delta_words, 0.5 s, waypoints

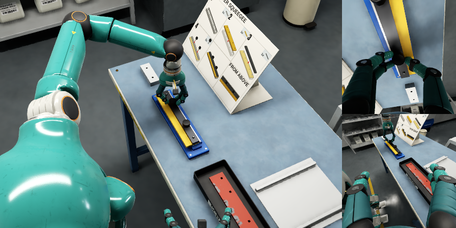R 70 877 401, 5 45 89, 100 -2 -4, 126, tips 0 -75 146, 12 74 147, -12 74 147. L 10 1049 927, 1 100 -1, -99 1 -10, 21, tips 0 20 146, 12 -20 147, -12 -16 147. Base. Camera 1120, 0 77 63, 100 -1 0

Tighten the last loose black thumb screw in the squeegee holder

R right 0 L right 0 ccw 49 tipleft 1 open 7t500502500i500497500m500494500 B500500500
